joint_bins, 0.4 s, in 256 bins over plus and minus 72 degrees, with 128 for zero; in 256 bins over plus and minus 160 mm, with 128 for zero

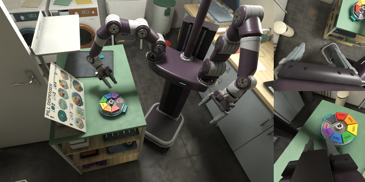R joints 49 45 21 87 -147 -66 20, 349 -354 116, 4 70 -71, 100 -7 0, 44. L joints 32 2 -2 136 37 43 82, 350 258 308, 33 -28 -90, -64 -77 1, 94. Torso joints 795. Base. Camera 912 164 1009, -54 -30 -79, -54 84 4

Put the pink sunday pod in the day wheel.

148 123 133 136 137 137 127 119 128 128 128 128 128 128 128 255 128 128 128 128
